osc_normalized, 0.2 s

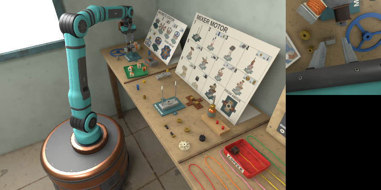R 340 623 96, 0 0 -100, -90 -44 0, 35. Camera 545 -952 802, -7 78 -63, 100 3 -7

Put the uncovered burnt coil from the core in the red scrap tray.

[-0.007, -0.183, 0.123, 0.000, 0.000, 0.000, 0.37]
